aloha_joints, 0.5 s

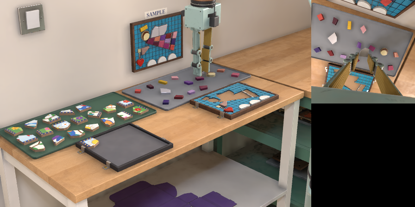R joints 6 28 112 0 38 -16, 715 -76 73, 2 -1 -100, 17 -99 1, 39. Torso joints 28. Camera -598 1236 723, 71 -58 -39, -64 -76 -2
[0.109, 0.497, 1.958, -0.005, 0.668, -0.275, 0.22, 0.028]

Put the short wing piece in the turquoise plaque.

[0.080, 0.386, 2.183, 0.007, 0.575, -0.158, 0.20, 0.028]
